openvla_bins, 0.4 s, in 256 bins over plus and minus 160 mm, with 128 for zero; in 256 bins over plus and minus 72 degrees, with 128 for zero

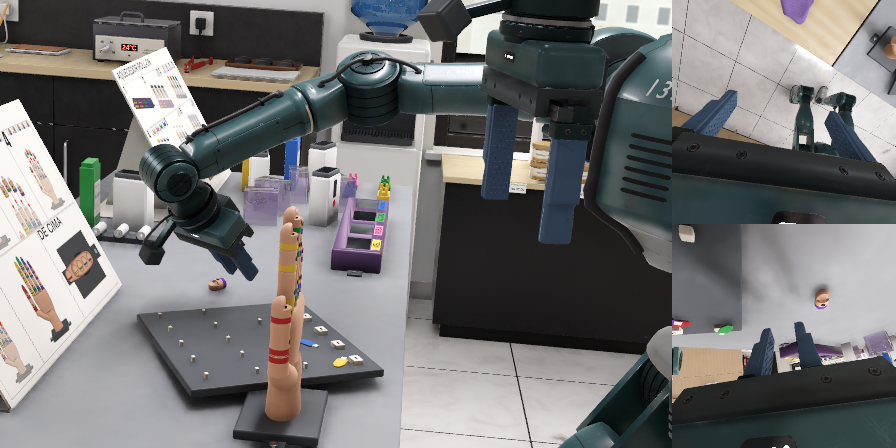R -136 62 1483, 38 61 70, -76 -22 61, 27. L 138 -15 768, -7 96 27, -19 -28 94, 110. Base. Camera 512, 7 -96 -27

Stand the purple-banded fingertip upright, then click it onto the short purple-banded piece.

128 128 128 128 128 128 63 128 128 128 128 128 128 255 168 104 128
